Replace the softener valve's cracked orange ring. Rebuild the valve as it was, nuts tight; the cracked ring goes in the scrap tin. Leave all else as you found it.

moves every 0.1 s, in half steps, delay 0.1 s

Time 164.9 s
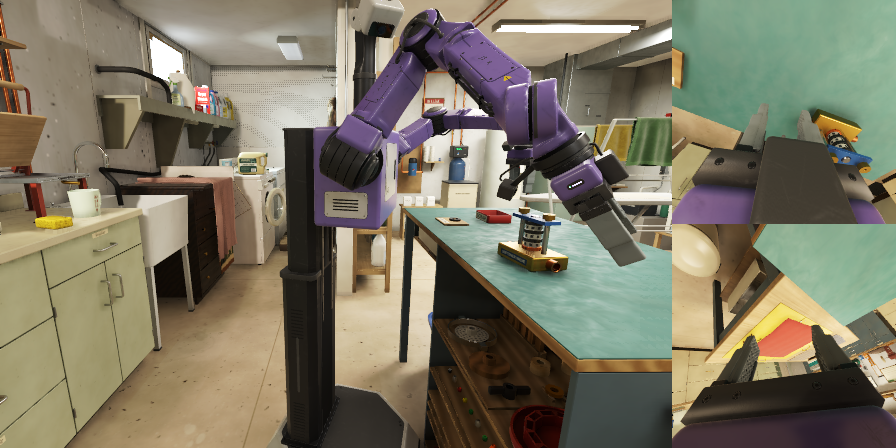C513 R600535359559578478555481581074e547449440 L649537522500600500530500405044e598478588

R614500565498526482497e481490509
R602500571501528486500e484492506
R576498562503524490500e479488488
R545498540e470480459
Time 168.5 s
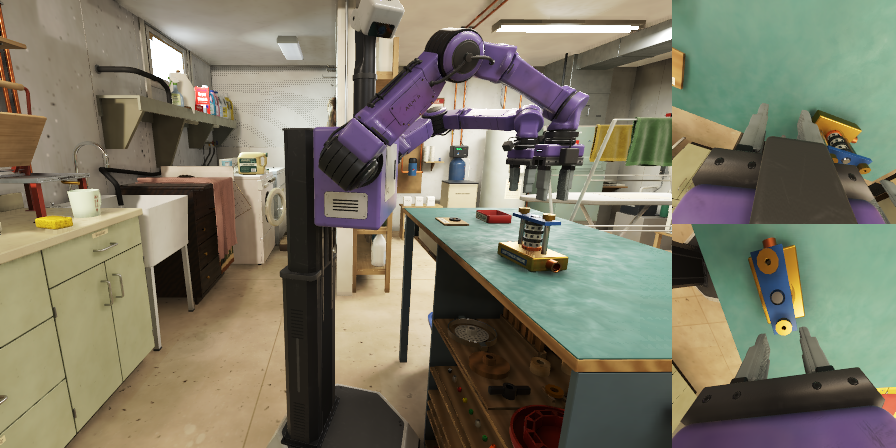C513 R635534458500600500600500504040e558458431 L650537522500600500531500405044e597478588

R498546499498562499500
R498556499e511510513
R498552499
R500540500
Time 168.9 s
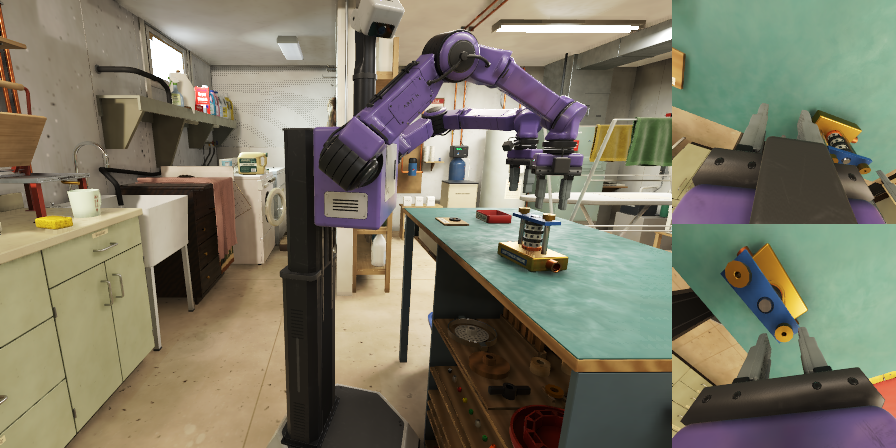C513 R635541458500600500595500468040e558458436 L650537522500600500531500405044e597478588

R500522500
hold
hold
hold
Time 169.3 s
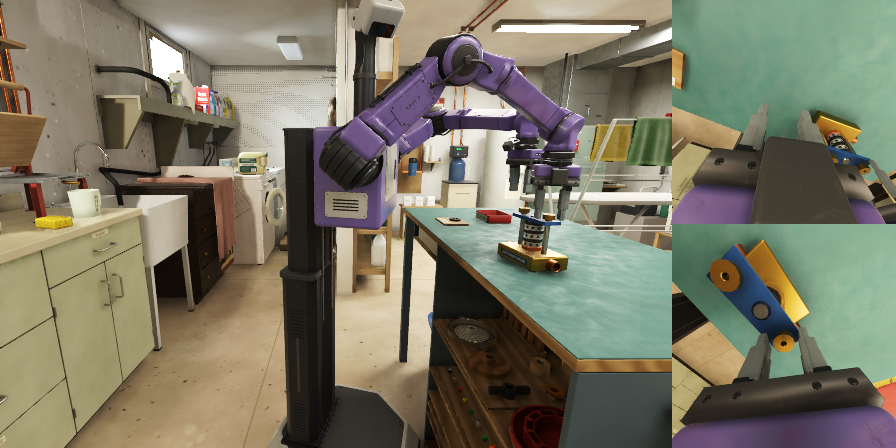C513 R635546458500600500595500467040e560460436 L650537522500600500531500405044e597478588

hold
R501498498500502500460
hold
hold
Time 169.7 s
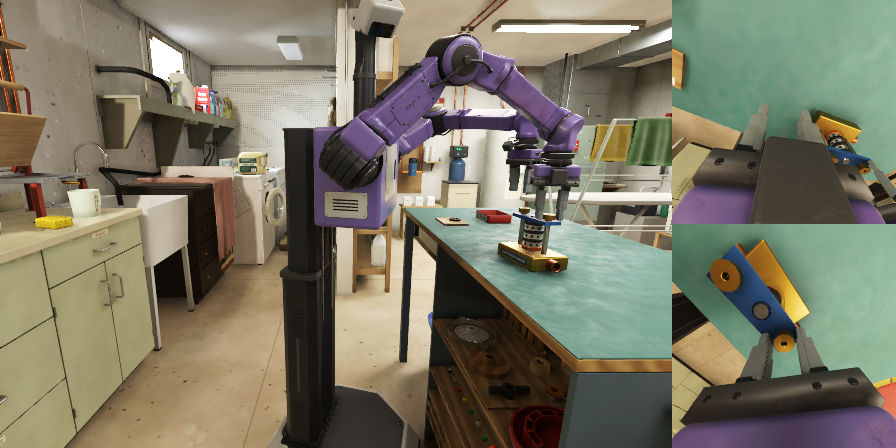C513 R635546458500600500594500467026e560460436 L650537522500600500531500405044e597478588

R500500500
R500500500500498500500
R500500500500494500500
R500500500500480500500
R500500500500440500500
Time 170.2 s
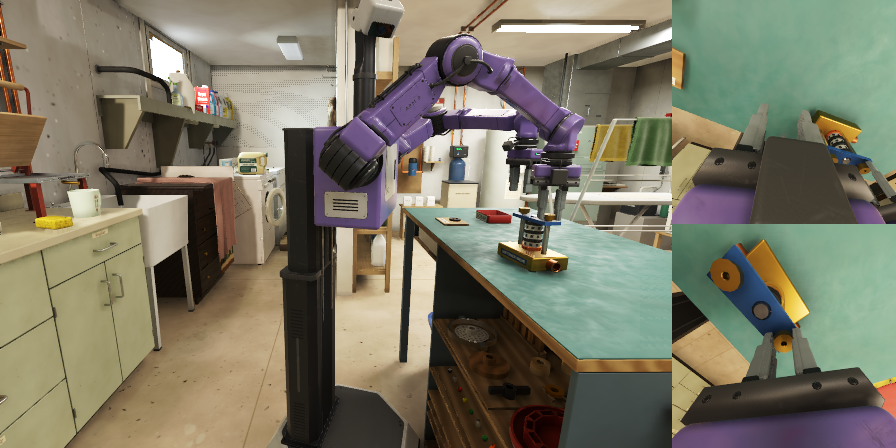C513 R635546458500600500595500469025e560460436 L650537522500600500531500405044e597478588

R500500500502394501500
R500500500502362501500e513518441
R500500500502348501500
R498500499502346501500
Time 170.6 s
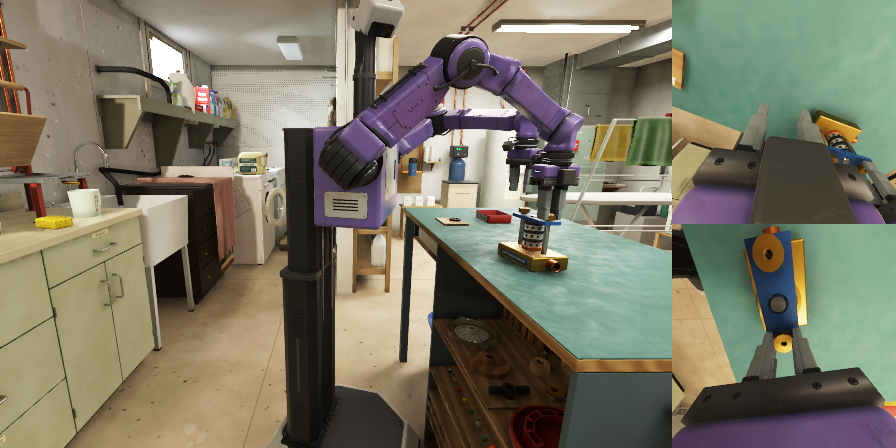C513 R635546458500600499597500526025e561461431 L650537522500600500531500405044e597478588

R498500499502344501500e514532439
R498500499502344501500
R500500500502344501500e518542444
R500500500500344500500 L498498499
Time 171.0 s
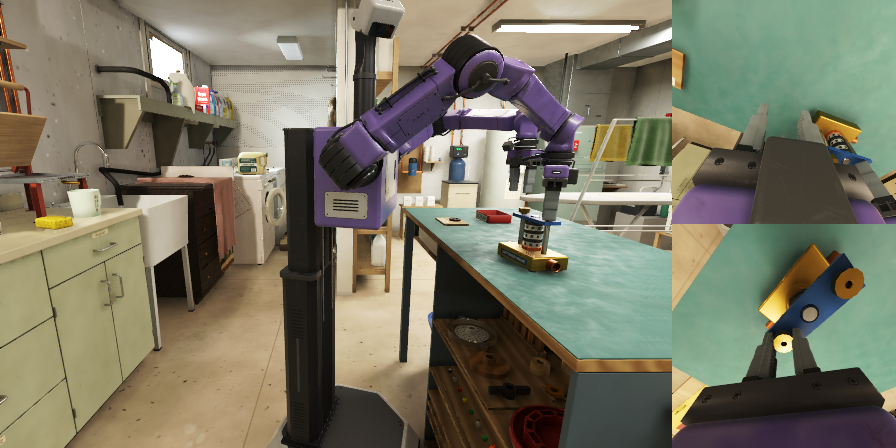C513 R635546458501600500540500592025e563466421 L650537522500600500531500405044e597478588

R500500500500344500500e517544453
R500500500500344500500
R498500499500344500500e516550460
R498500499500344500500
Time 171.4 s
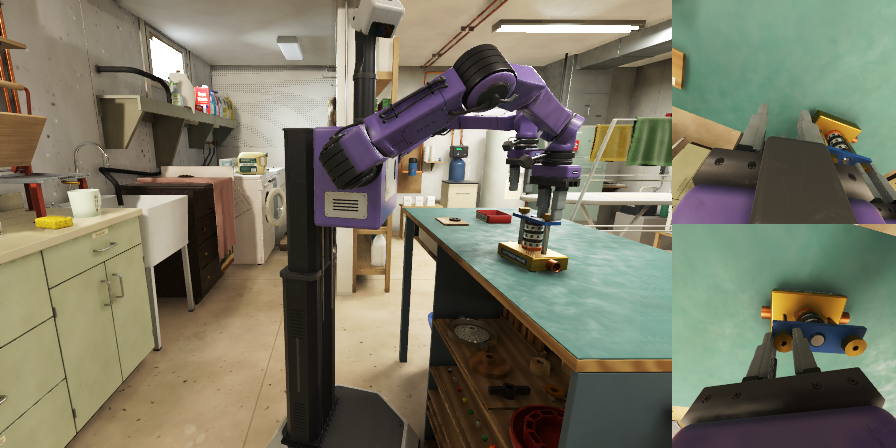C513 R635546458500600500463500593025e566473413 L650537522500600500531500405044e597478588

R498500499500346500500e517550470
R498500499500346500500
R498500499500344500500e515552476
R500500500500344500500
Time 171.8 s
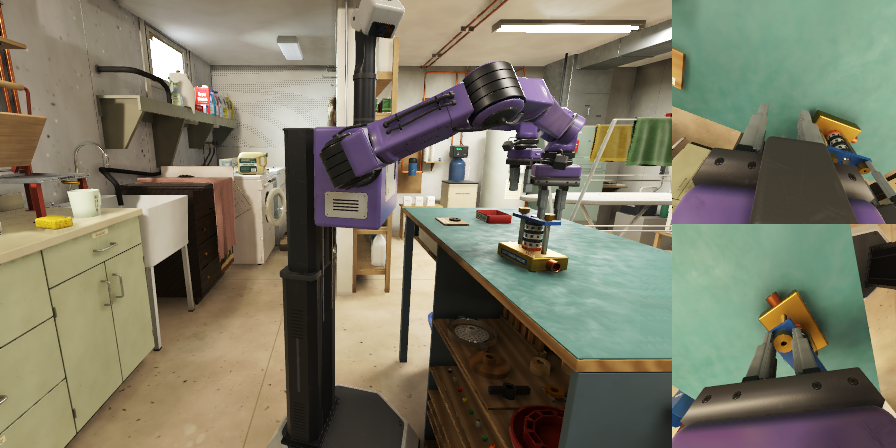C513 R635546458500600500402500519025e568480407 L650537522500600500531500405044e597478588

R500500500500344500500e513554482
R501500498500344500500
R501500498500344500500e509556484
R501500498500344500500
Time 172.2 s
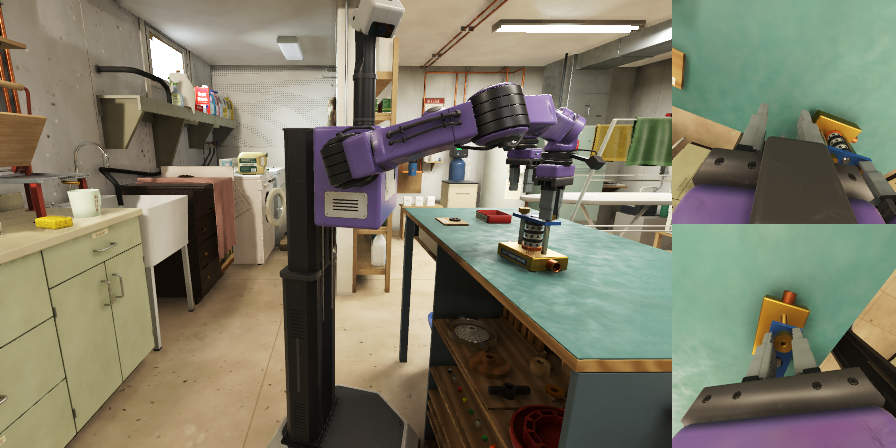C513 R635546458500600500424500435025e570489404 L650537522500600500531500405044e597478588

R501500498500344500500
R501500498500344500500e508550496
R500500500500344500500
R500500500500344500500e509554501
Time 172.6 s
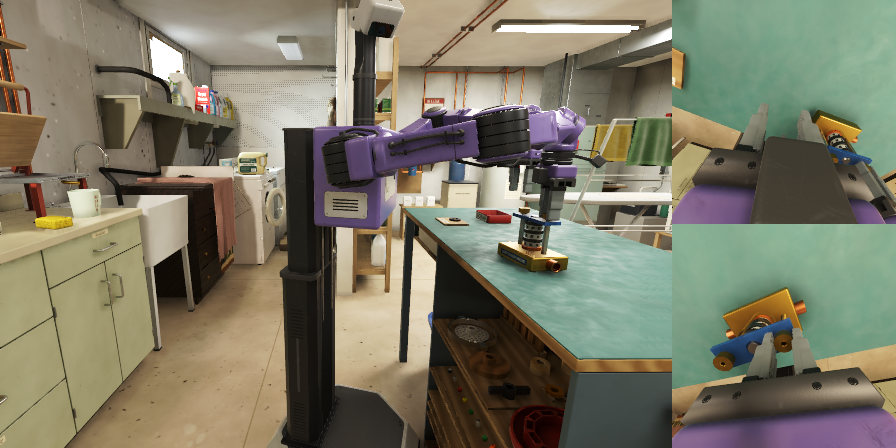C513 R635546458500600500503500400025e572497403 L650537522500600500531500405044e597478588

R500500500500344500500
R500500500500344500500e505556504
R500500500500346500500
R500500500500358500500e506550512
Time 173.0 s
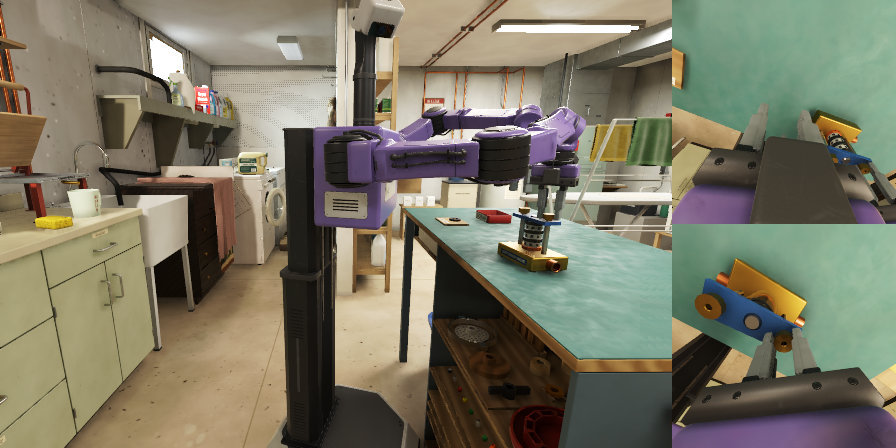C513 R635546458500600500580500440025e573506403 L650537522500600500531500405044e597478588

R499498502500370500500e508570523
R500500500500396500500e509588536
R500500500500436500500
hold
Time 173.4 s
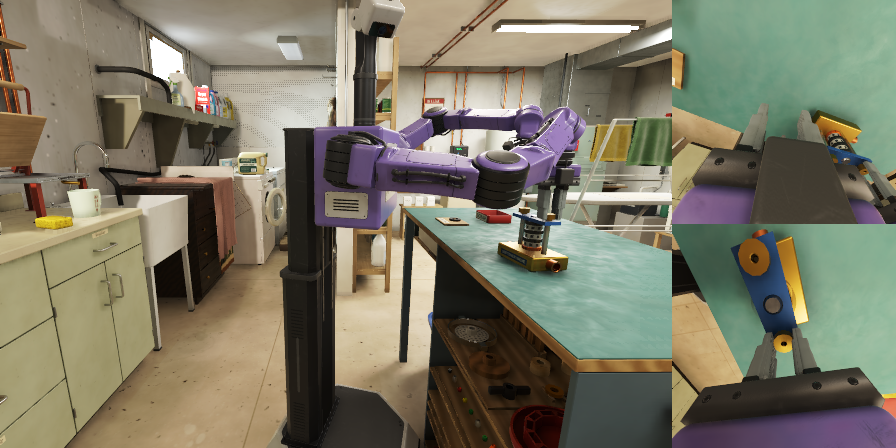C513 R635546458500600500600500507025e574516406 L650537522500600500531500405044e597478588

hold
hold
hold
R500500500500506500512
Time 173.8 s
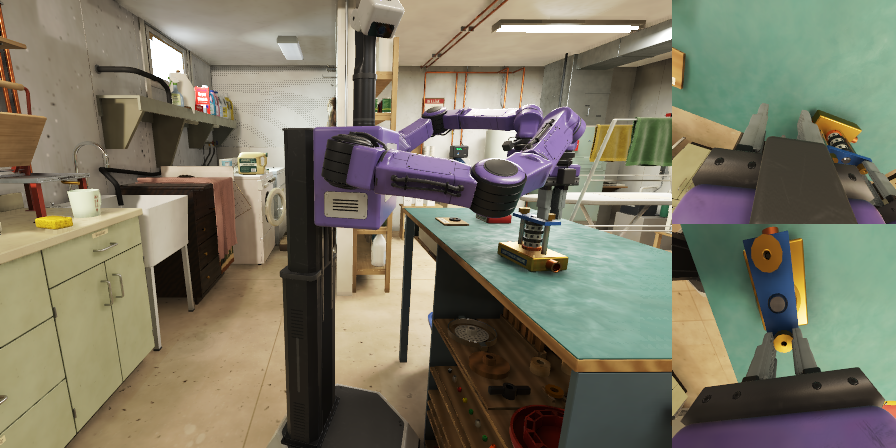C513 R635546458500600500599500514025e574521408 L650537522500600500531500405044e597478588

R500500500500520500500
R500500500500560500500e497486490
R500498500501604498500
R498500499501638498500e497462480
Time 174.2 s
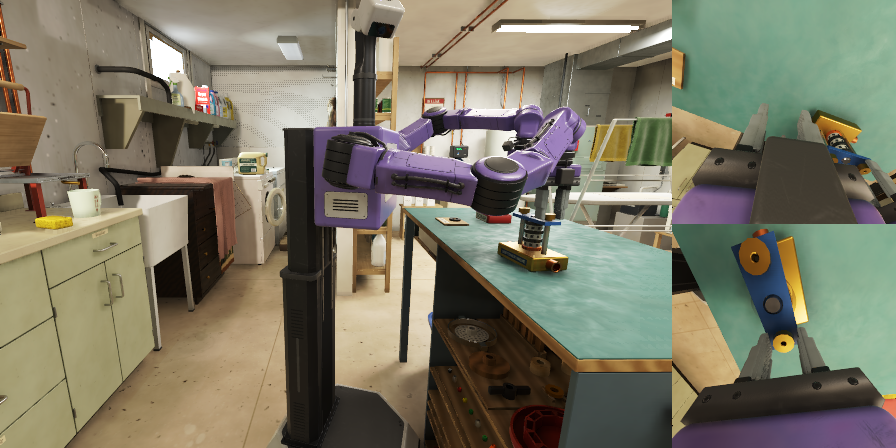C513 R635546458500600500600500495037e574520408 L650537522500600500531500405044e597478588

R500498500501652498500
R498500499500656500500e496450482
R500498500500656500500
R500500500500656500500e494450488
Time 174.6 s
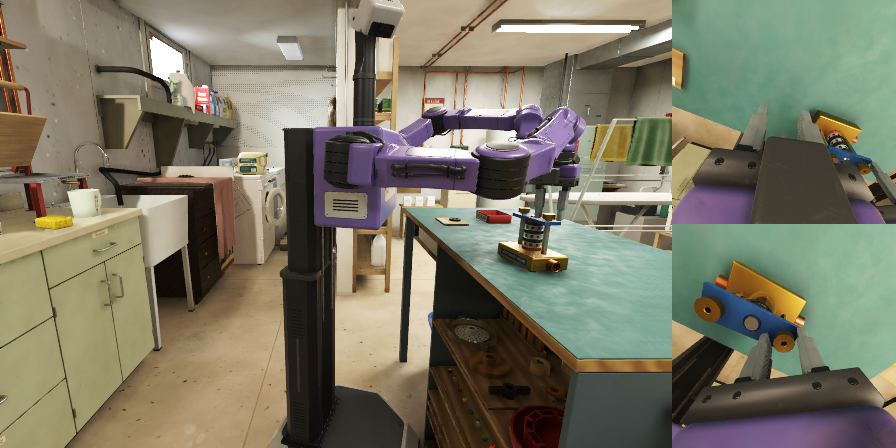C513 R635546458500600500562500421037e574512404 L650537522500600500531500405044e597478588

R500498500500656500500
R500500500500656500500e494454495
R498500499500656500500
R500500500501656498500e492456497
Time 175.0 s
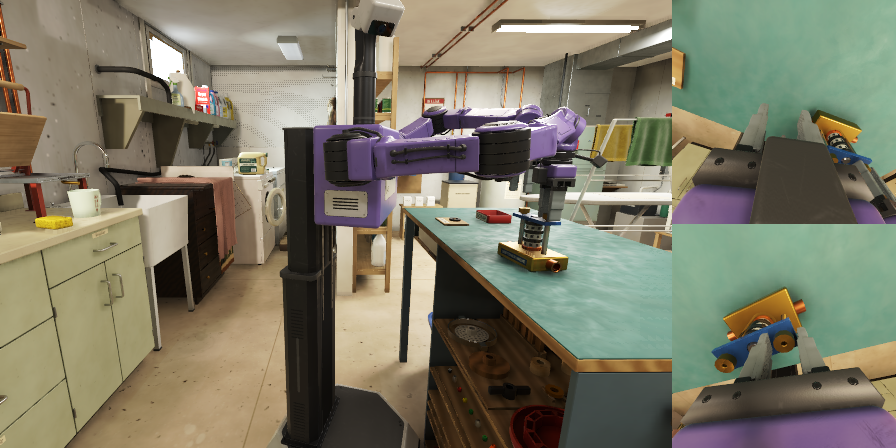C513 R635546458500600500477500403037e573503403 L650537522500600500531500405044e598477588

R500496500501654498500
R500498500500654500500e492452504
R498498499500656500500
R500500500500656500500e491454509
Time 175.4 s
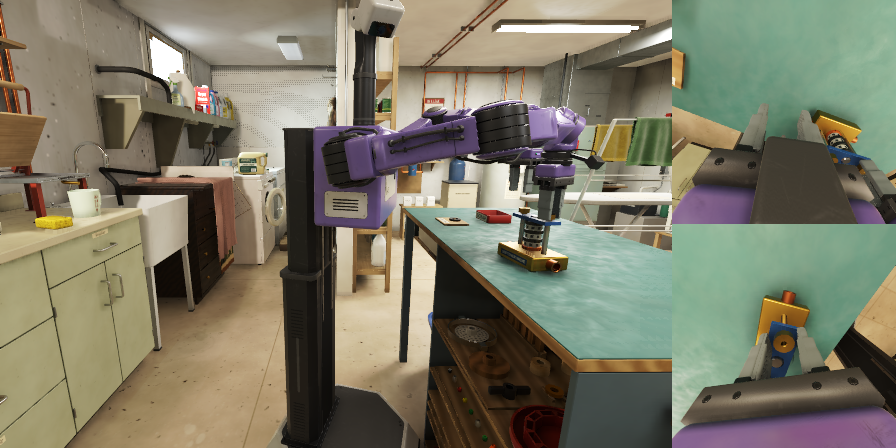C513 R635546458500600500410500457037e572495403 L650537522500600500531500405044e597478588

R500500500500656500500
R500500500500656500500e491456513
R500498500500656500500
R500498500500656500500
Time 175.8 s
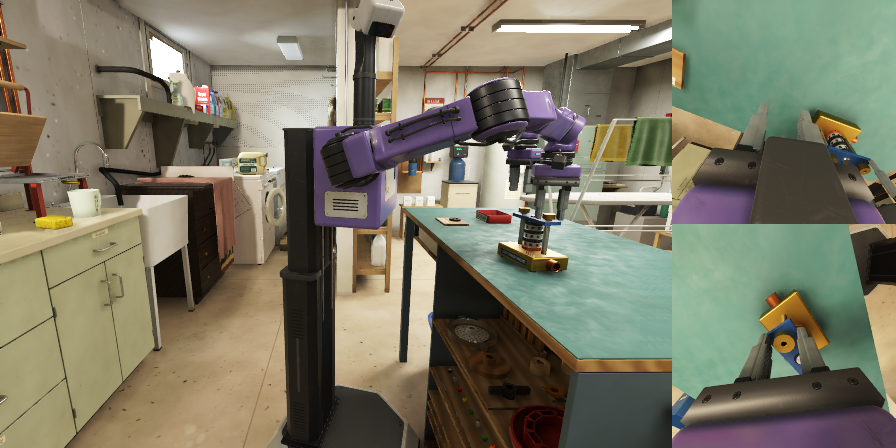C513 R635546458500600500410500544037e570487405 L650537522500600500531500405044e597478588

R500498500500656500500e488450523
R500498500500656500500
R498500499500656500500e487456528
R500500497500656500500
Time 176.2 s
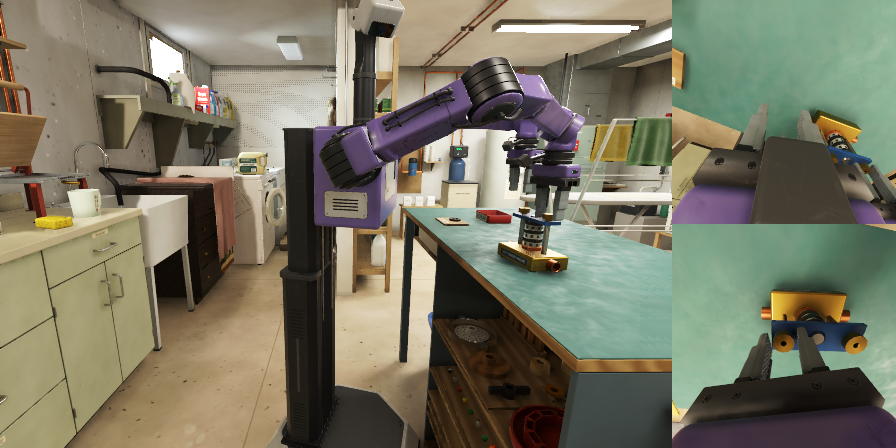C513 R635546458500600500478500598037e568479409 L650537522500600500531500405044e597478588

R498500499500654500500e485458534
R500498500500654500500
R500498500500656500500e485460541
R500498500500656500500
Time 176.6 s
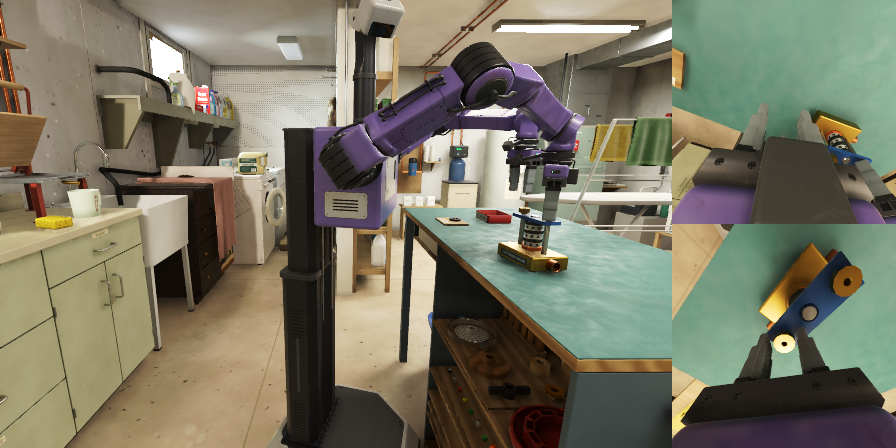C513 R634546458500600500562500578037e566471414 L650537522500600500531500405044e597478588

R501500498500656500500e485464548
R500500500498654499500
R500500500498644499500e486472547
R500498500498602499500
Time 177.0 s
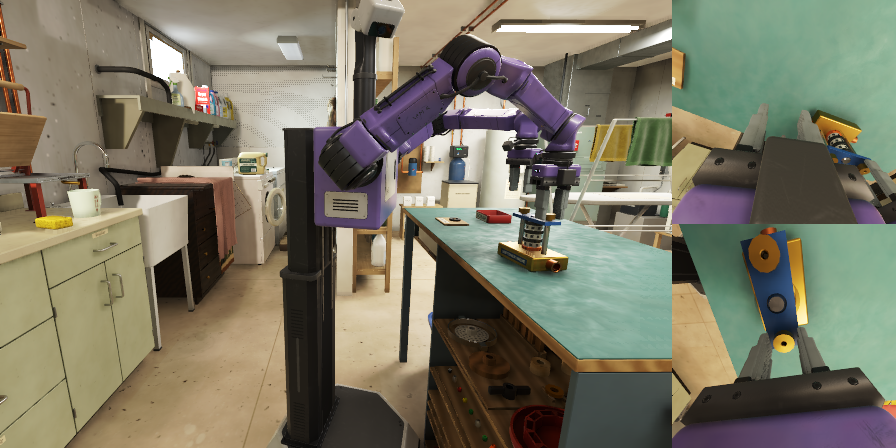C513 R635546458500600500600500501037e563465423 L650537522500600500531500405044e597478588

R501498498500554500463
R500500497500512500500
R501500498500484500500
R501500498500438500500
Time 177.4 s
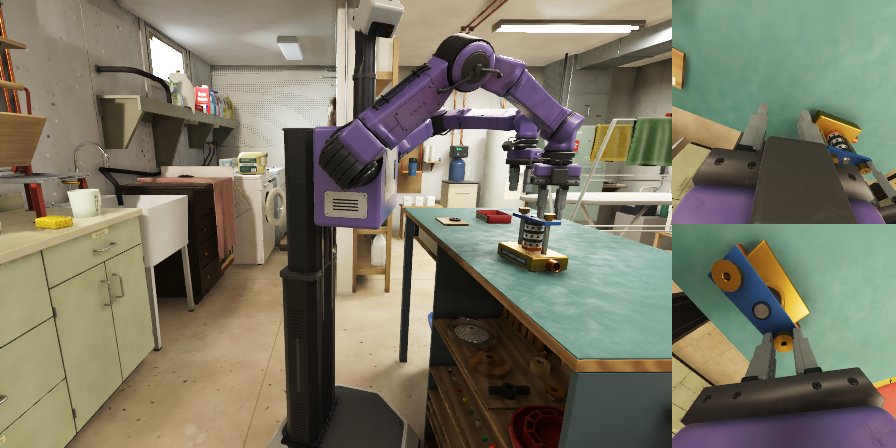C513 R635546458500600500595500468027e562463427 L650537522500600500531500405044e597478588

R501500498500394500500
R501500498500360500500e513530448
R501500498502348501500
R501500498502346501500
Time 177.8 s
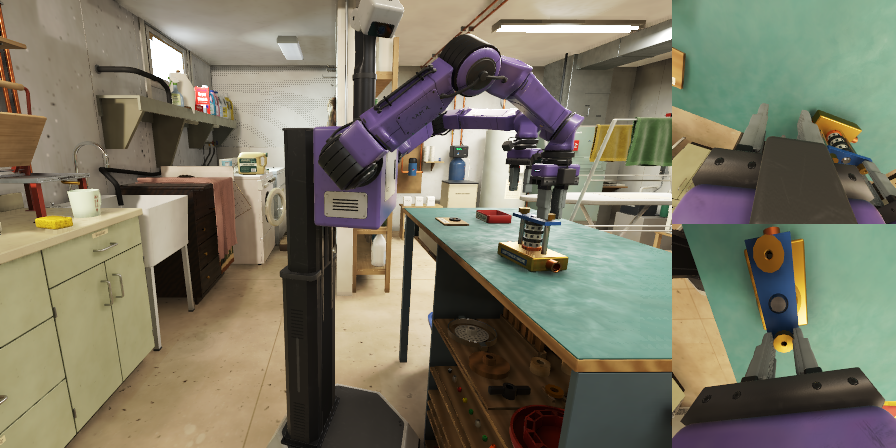C513 R635546458500600499597500526027e563465423 L650537522500600500531500405044e597478588

R501500498502344501500e515542449
R501500498500344500500
R501500498500344500500e515548454
R501500498500344500500
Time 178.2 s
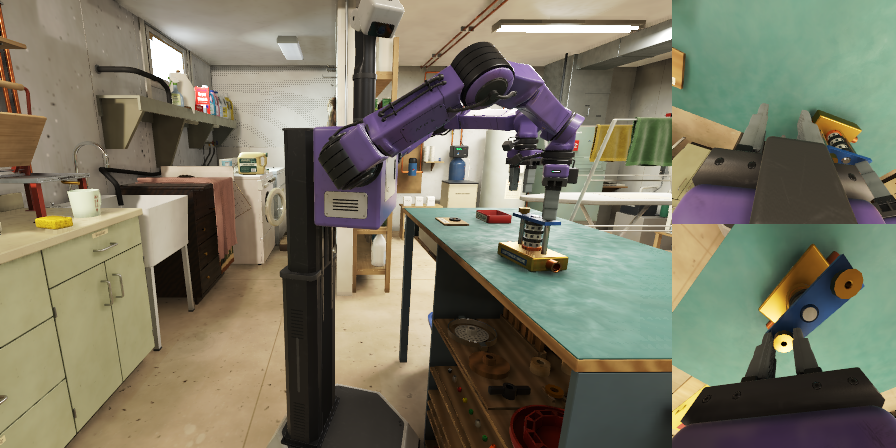C513 R635546458500600500540500592027e566471414 L650537522500600500531500405044e597478588

R501500498500344500500e514552463
R501500498500344500500
R500500500500344500500e514554473
R500500500500344500500
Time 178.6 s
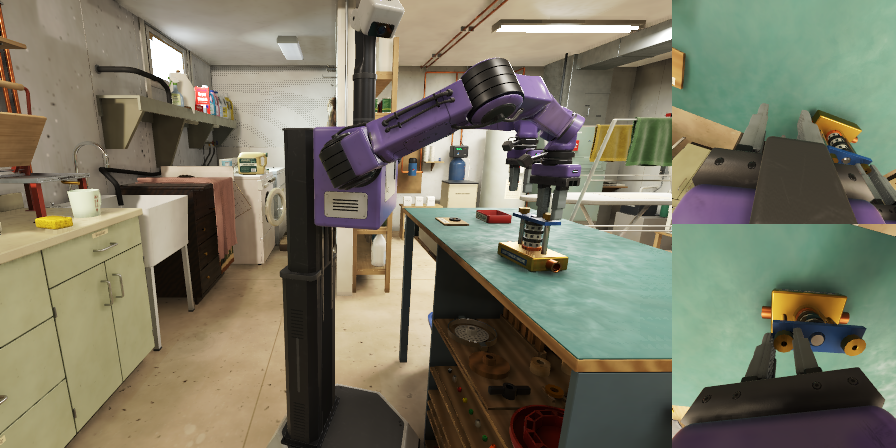C513 R635546458500600500453500588027e568479408 L650537522500600500531500405044e597478588

R500500500500344500500e514554481
R500500500500344500500
R500500500500344500500e514552488
R500500500500344500500
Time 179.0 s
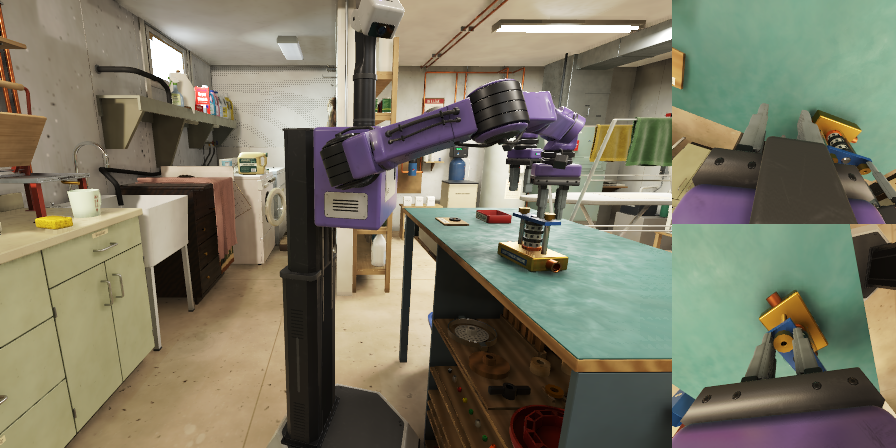C513 R635546458500600500402500519027e570488404 L650537522500600500531500405044e597478588

R500500500500344500500e511556491
R500500500500344500500
R500500500500344500500e510554497
R500500500500344500500
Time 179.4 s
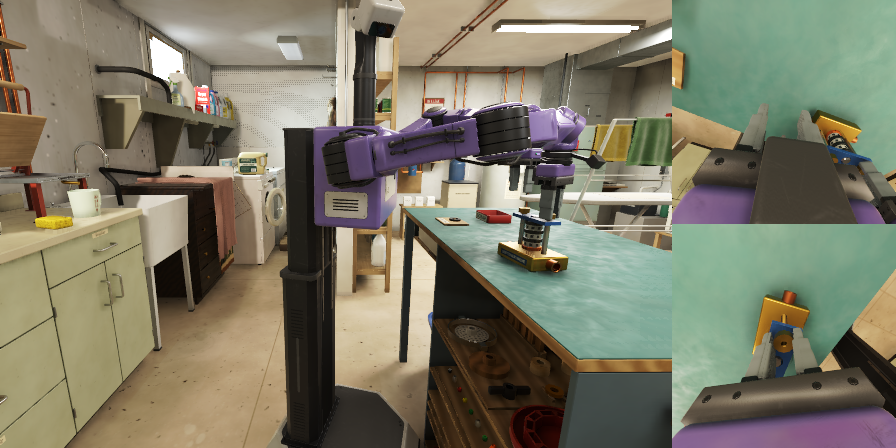C513 R635546458500600500424500435027e572496403 L650537522500600500531500405044e597478588

R500500500500344500500e509550504
R500500500500344500500e508552506
R500500500500344500500
R500500500500344500500e507554510 Le500498500
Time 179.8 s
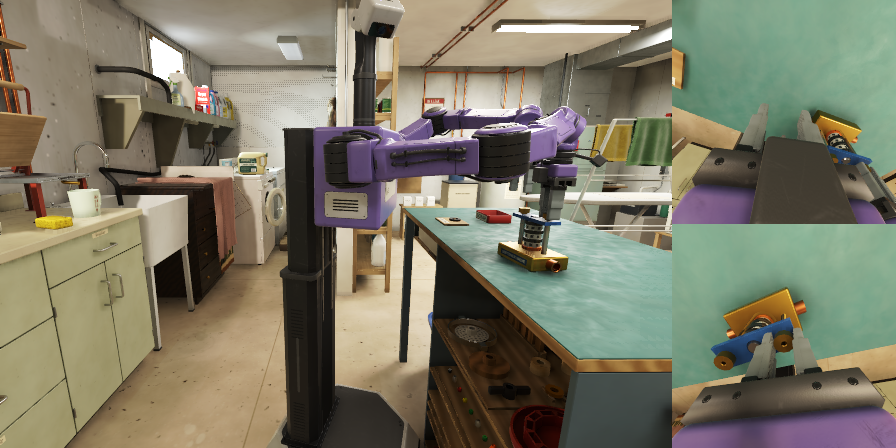C513 R635546458500600500503500400027e573504403 L650537522500600500531500405044e597478588

R500500500500344500500
R500500500500344500500e506554516
R500500500500346500500
R500500500500348500500e503550520
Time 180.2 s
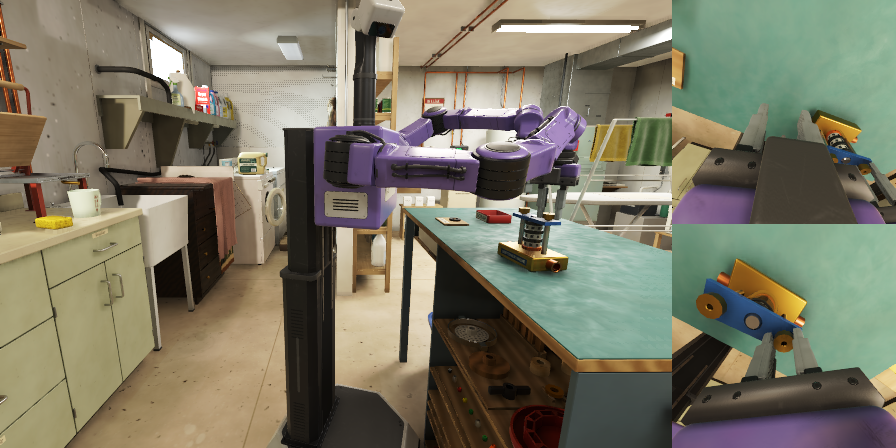C513 R635545458500600500580500440027e574513405 L650537522500600500531500405044e597478588

R500500500500356500500
R501500498500398500500
R501500498500444500500
hold
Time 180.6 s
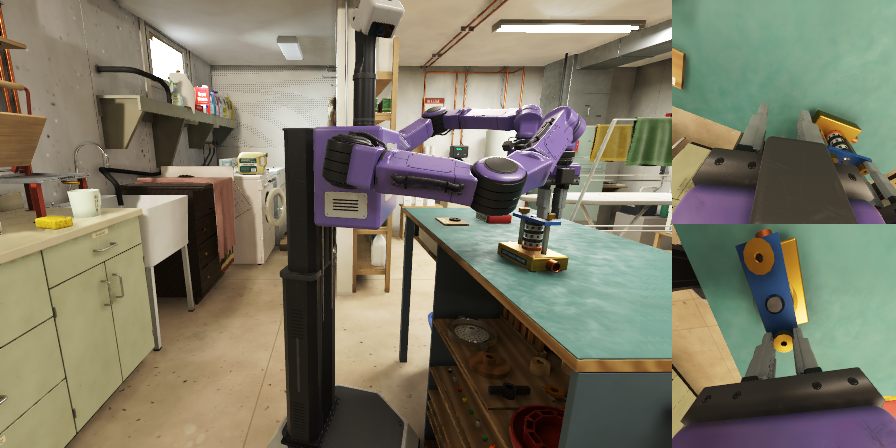C513 R635545458500600500600500506027e574520408 L650537522500600500531500405044e597478588

hold
hold
hold
R501500498500508500510
R501500498500522500500e500500500
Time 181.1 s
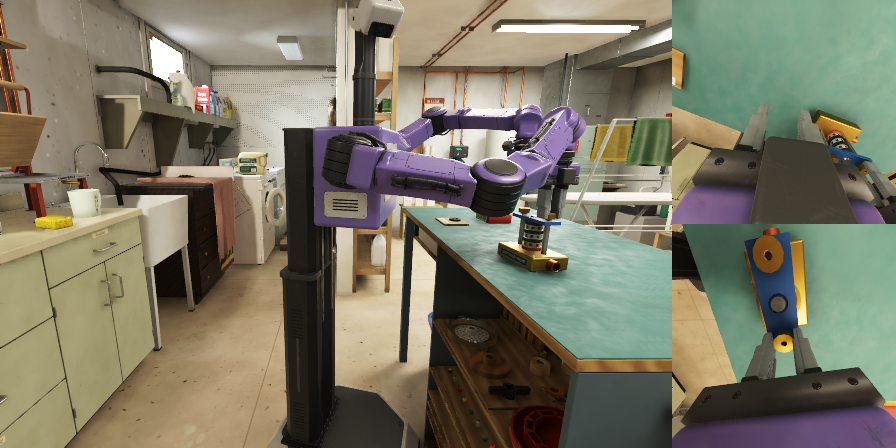C513 R635545458500600500599500515027e574521408 L650537522500600500531500405044e597478588

R500500500500564500500
R499500502500606500500
R499500502500638500500e497456480
R498500499500652500500
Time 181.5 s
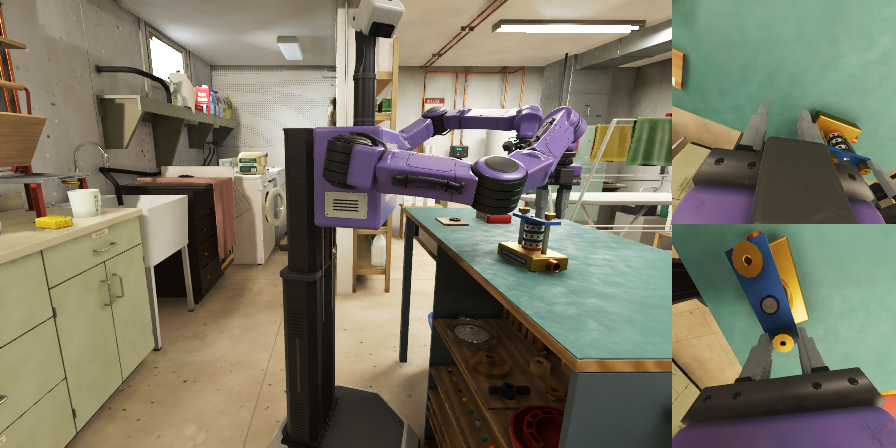C513 R635546458500600500599500486037e574518407 L650537522500600500531500405044e597478588

R498500499500654500500e494452481
R501498498500656500500
R500498500501656498500e495454489
R500498500501656498500
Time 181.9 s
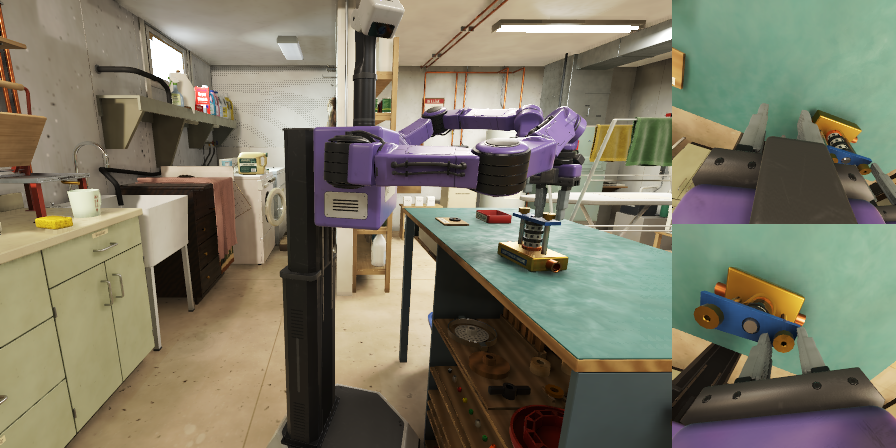C513 R635546458500600500553500415037e574510404 L650537522500600500531500405044e597478588

R499500502500656500500e491456491
R500500500500656500500
R500500500500656500500e493450500
R498500499500656500500
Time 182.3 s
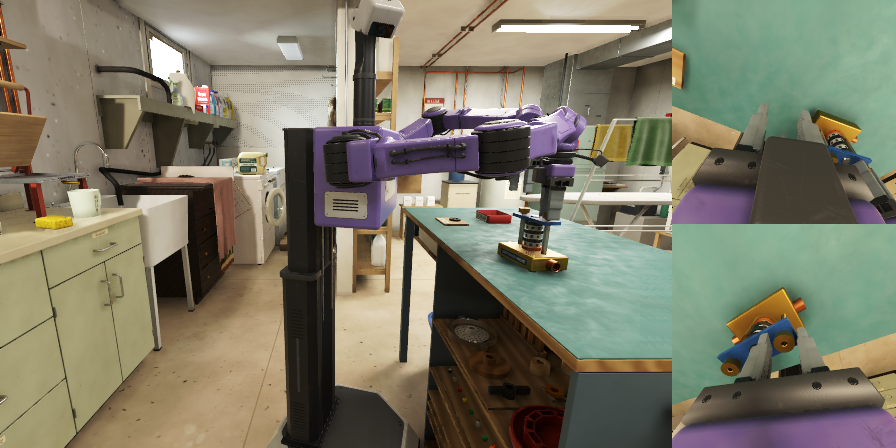C513 R635546458500600500477500403037e573502403 L650537522500600500531500405044e597478588

R498498499500656500500e492452504
R500498500500656500500
R500498500500656500500e491454509
R500500500500656500500
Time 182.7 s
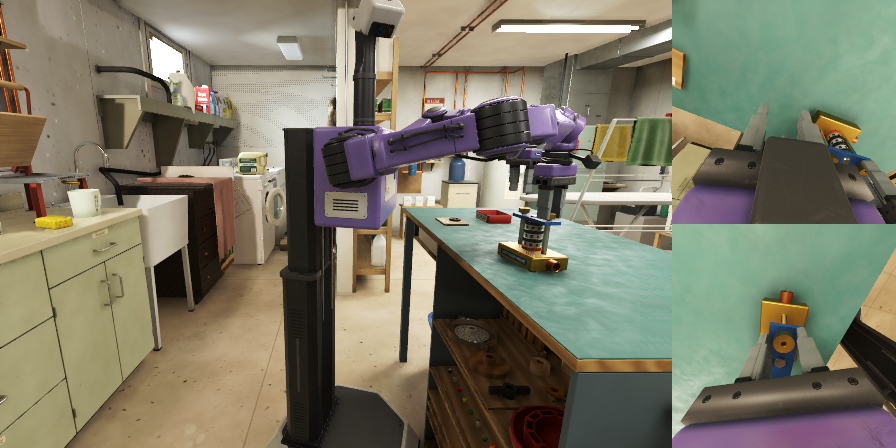C513 R635546458500600500405500468037e571493403 L650537522500600500531500405044e597478588

R500500500500656500500e491456513
R500500500500654500500
R500498500500654500500
R500498500500656500500e488450523
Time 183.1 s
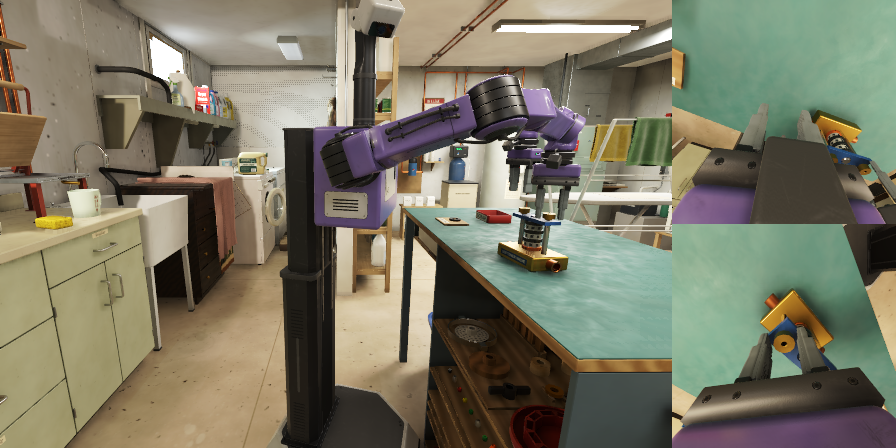C513 R635546458500600500416500554037e570485405 L650537522500600500531500405044e597478588

R500498500500656500500
R498500499500656500500e487456528
R500500497500656500500
R498500499500656500500e485456534
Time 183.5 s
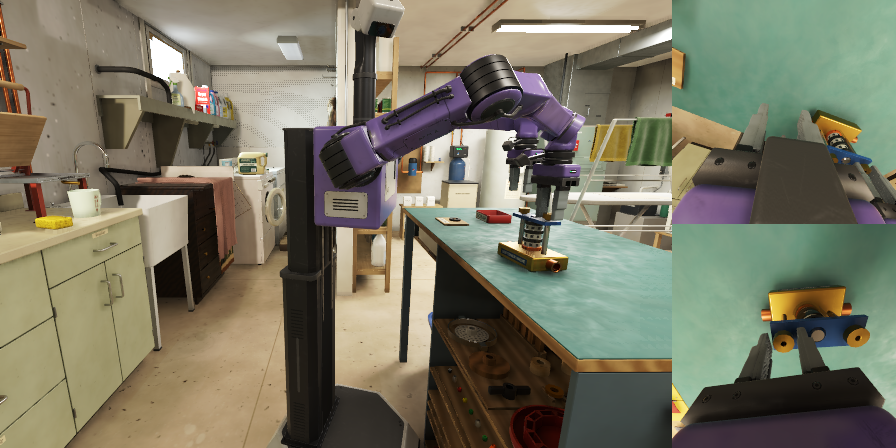C513 R635546458500600500489500599037e568477410 L650537522500600500531500405044e597478588

R500498500500656500500
R500498500500656500500e485460541
R500498500500654500500
R501498498500654500500
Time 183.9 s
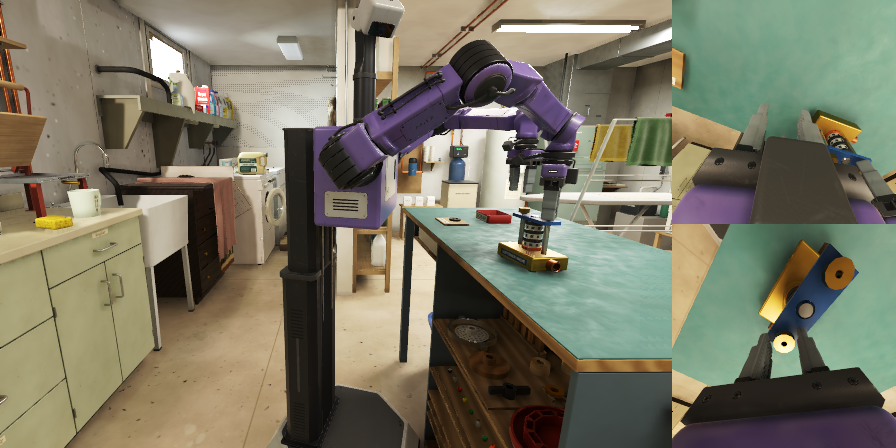C513 R635546458500600500571500571037e565469416 L650537522500600500531500405044e597478588

R501498498500652500500e485466551
R500498500498644499500
R500500500498602499500
R500500500498554499463
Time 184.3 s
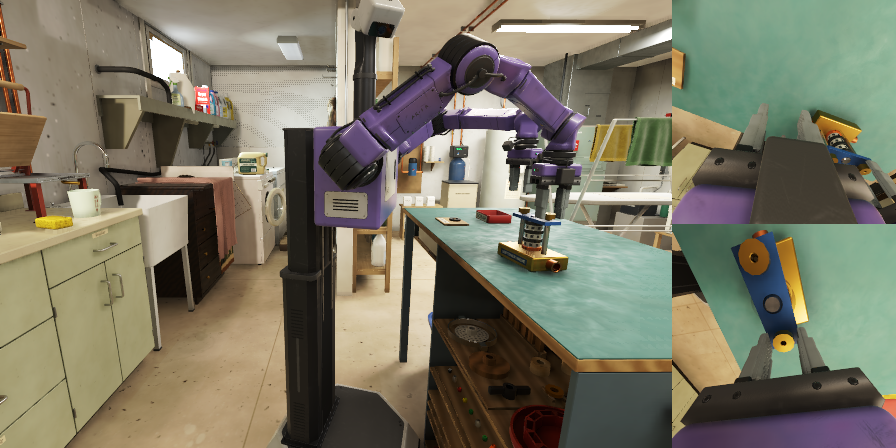C513 R635545458500600500600500491037e563463425 L650537522500600500531500405044e597478588

R500500500500514500500
R501500498500484500500
R501500498500440500500e507514470
R501500498500394500500
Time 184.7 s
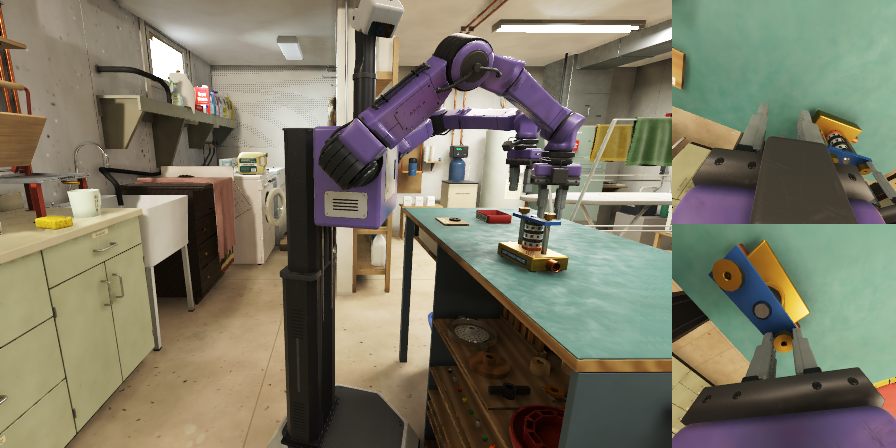C513 R635546458500600500595500470026e562462428 L650537522500600500531500405044e597478588

R501500498502362501500
R500500497502348501500e514536443
R500500497502346501500
R501500498502344501500e516544447
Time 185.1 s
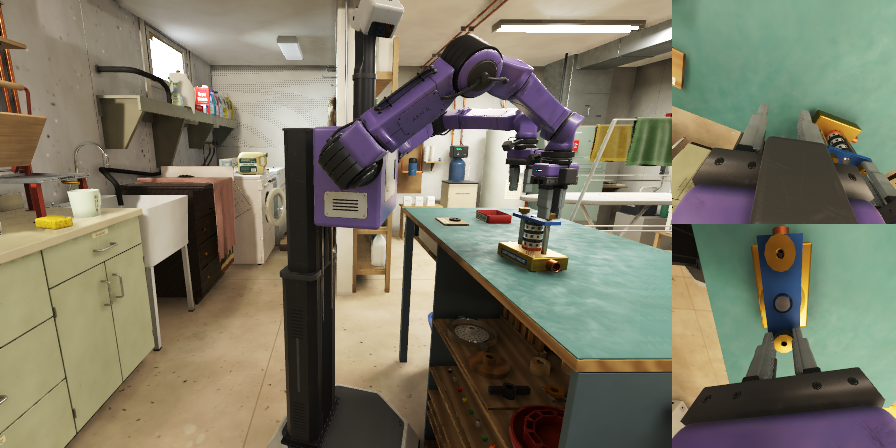C513 R635546458500600499593500537025e564466421 L650537522500600500531500405044e597478588

R501500498502344501500
R501500498502344501500e517548456
R501500498502344501500
R501500498502344501500e514552463
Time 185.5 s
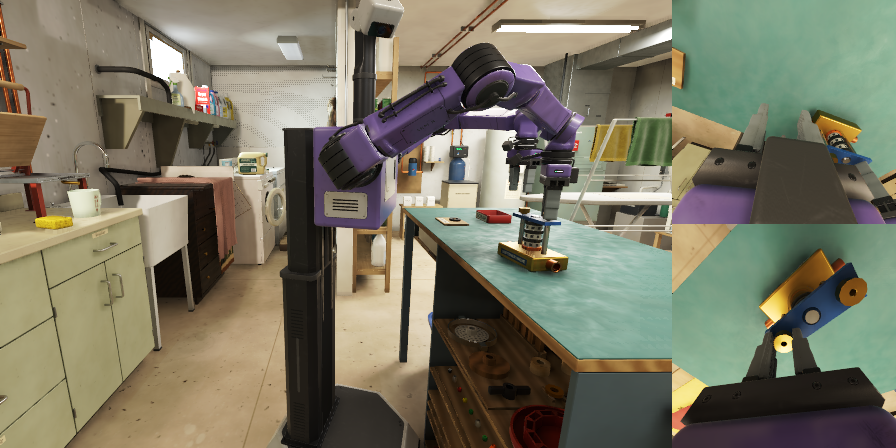C513 R635545458500600500540500592025e566473413 L650537522500600500531500405044e597478588

R501500498500344500500
R501500498500344500500e514554473
R501500498500344500500
R501500498500344500500e514554478
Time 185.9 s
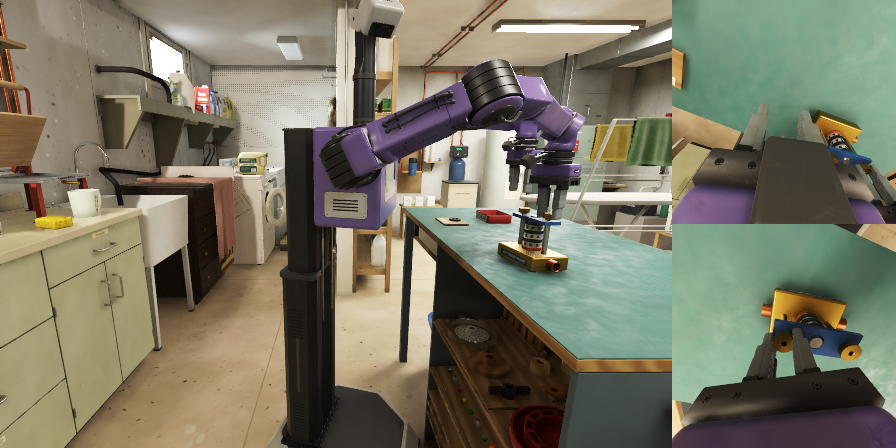C513 R635545458500600500444500583025e568481407 L650537522500600500531500405044e597478588

R501500498500344500500
R501500498500344500500e514552488
R501500498500344500500e513552492
R501500498500344500500
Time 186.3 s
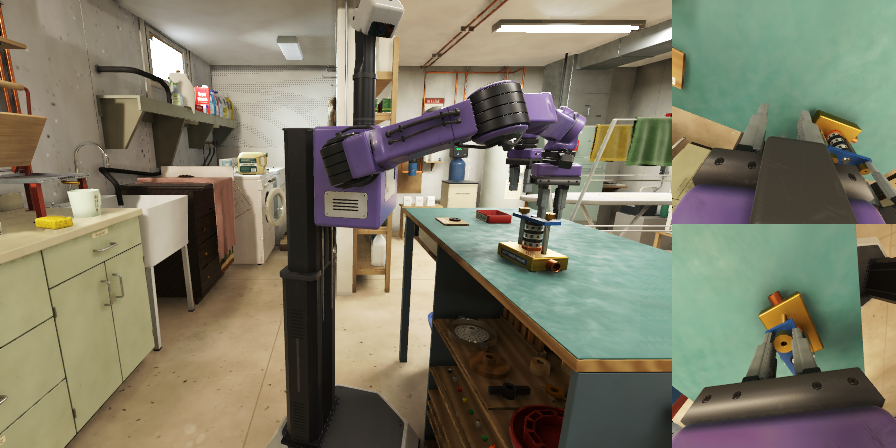C513 R635545458500600500400500508025e570489404 L650537522500600500531500405044e597478588

R501500498500344500500e509554494
R501500498500344500500
R501500498500344500500e508556499
R501500498500344500500
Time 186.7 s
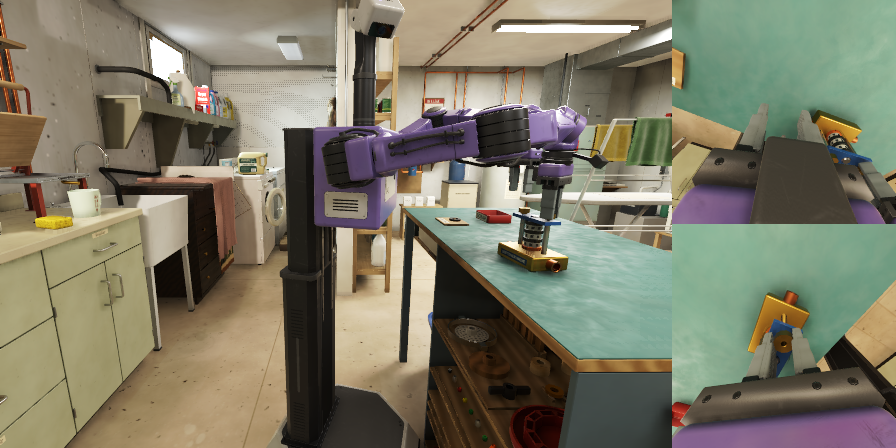C513 R635545458500600500432500427025e572498403 L650537523500600500531500405044e597478588

R501500498500344500500e508554506
R501500498500344500500
R501500498500344500500e506554509 Le501502498
R501500498500344500500
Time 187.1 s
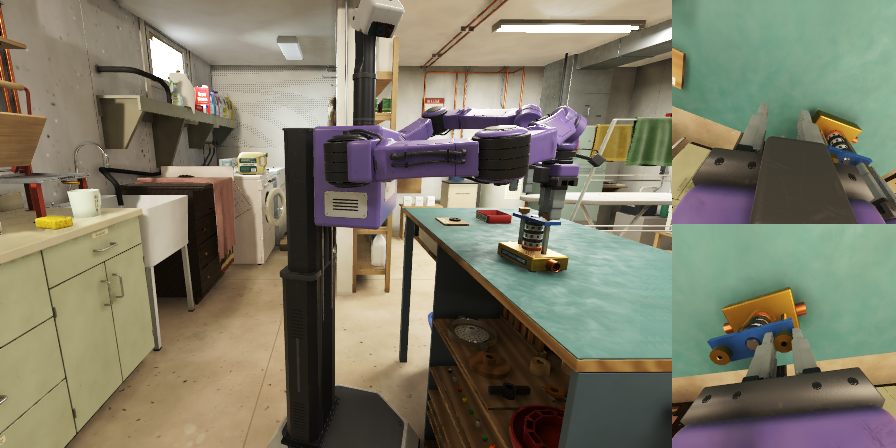C513 R635545458499600500514500401025e573506403 L650537523500600500531500405044e597478588

R501500498500344500500e506552516
R501500498500344500500
R501500498500346500500e502552518
R501500498500356500500
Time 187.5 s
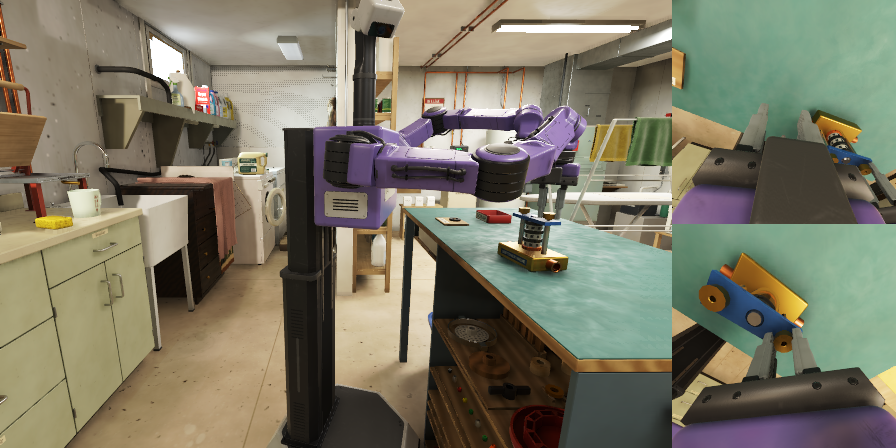C513 R635545458500600500586500449025e574515405 L650537523500600500531500405044e597478588

R501500498500398500500
R501500498500444500500
hold
hold
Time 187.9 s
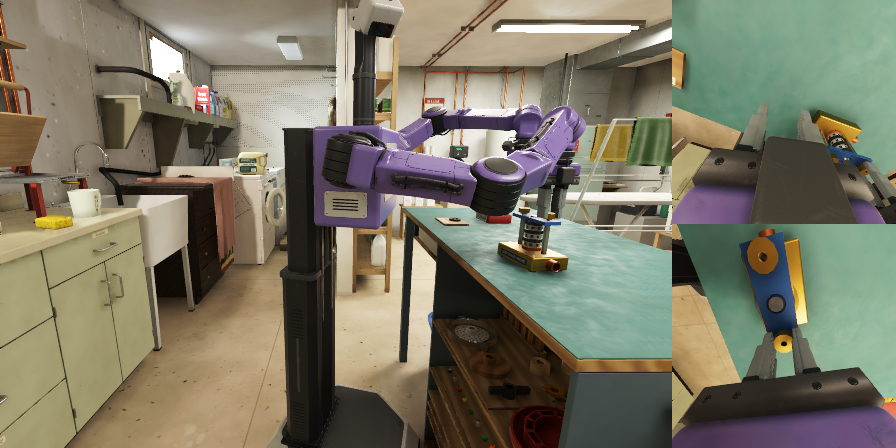C513 R635545458500600500599500512025e574520408 L650537523500600500531500405044e597478588

hold
hold
R501500498500508500512
R501500498500520500500
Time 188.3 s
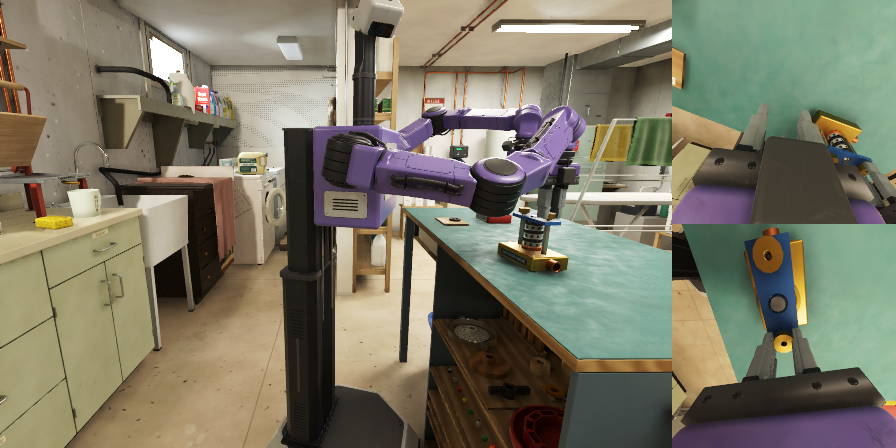C513 R635545458500600500599500514025e574520408 L650537523500600500531500405044e597478588

R501500498500562500500e499484492
R499500502500606500500
R498498503500638500500e497460483
R499498502500652500500
